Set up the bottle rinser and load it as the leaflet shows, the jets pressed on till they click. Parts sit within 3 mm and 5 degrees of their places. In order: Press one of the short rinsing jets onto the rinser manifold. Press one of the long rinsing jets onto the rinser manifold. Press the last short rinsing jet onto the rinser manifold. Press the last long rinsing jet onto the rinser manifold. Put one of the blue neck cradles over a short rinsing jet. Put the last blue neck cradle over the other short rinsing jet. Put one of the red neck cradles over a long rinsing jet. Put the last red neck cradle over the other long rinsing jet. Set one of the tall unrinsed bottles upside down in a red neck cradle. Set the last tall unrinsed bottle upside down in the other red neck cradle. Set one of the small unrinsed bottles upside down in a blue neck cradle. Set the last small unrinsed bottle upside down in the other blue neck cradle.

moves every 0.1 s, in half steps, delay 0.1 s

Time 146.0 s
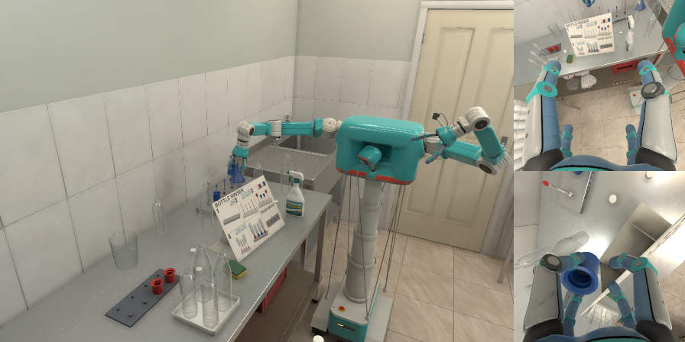C523 R474675673477597501565516426050t500464623i527500622m500527621r463500623e523638733 L665617586431567528504466594126t500573623i573500623m500427623r427500623e747631598

Rt500503500i505500501m500505501r504500499
Rt500503499r503500499
Ri501500500m500501500r505500499
R497500518500504500500t500506498i496500499m500496499r510500498
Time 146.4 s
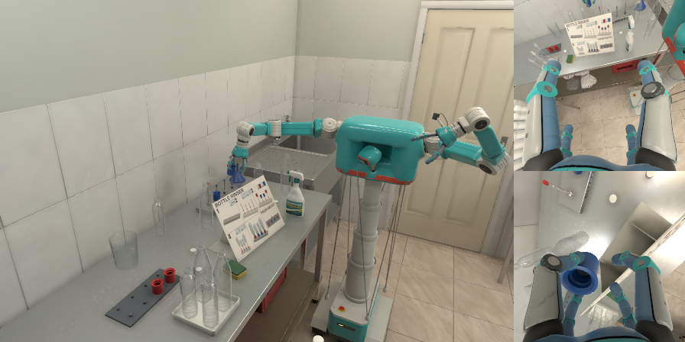C523 R474675673477597501565516426055t500463624i532500623m500532622r462500623e523638733 L665617586431567528504466594126t500573623i573500623m500427623r427500623e747631598

R492502538500508500500t500510498i491500498m500491498r515500497
R485512565499512497500t500512497i488500496m500488496r518500495
R481522585499514497500t500510498i493500498m500493498r516500496
R479530600499514497500t500507498i501500500m500501500r512500497
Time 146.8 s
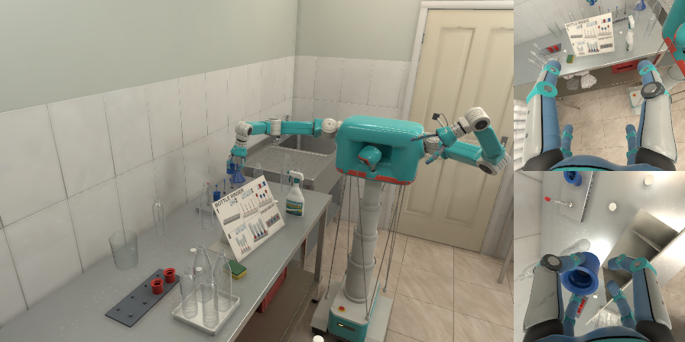C523 R472677680478598502561516423047t500464623i525500621m500525620r464500623e523638739 L665617586431567528504465594126t500573623i573500623m500427623r427500623e747631598

R478532602498514499500t500505499i506500502m500506502r509500498
R478534602498514499500t500504500i508500503m500508503r507500499
R479536600499514497500t500503500i507500502m500507502r505500499
R477538599499512497500t500503500i505500501m500505501r504500499
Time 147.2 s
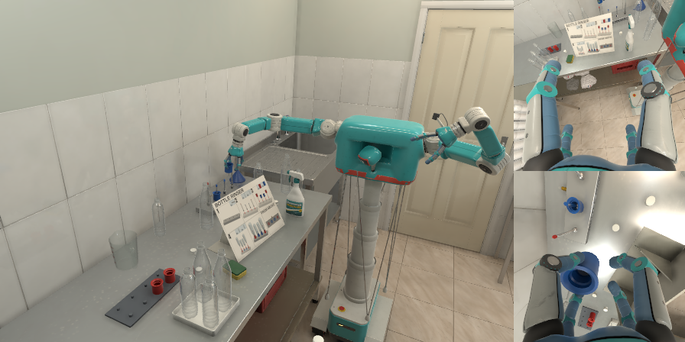C523 R467685704480598504552514416052t500463623i528500622m500528622r463500623e525635755 L665617586431567528504466594126t500573623i573500623m500427623r427500623e747631598

R476540601499512497500i504500500m500504500r503500499
R476542601498514499500t500504499i501500500m500501500r506500499
R478544597498514499500t500507498i495500499m500495499r511500498
R478546597499514497500t500510497i490500497m500490497r516500496
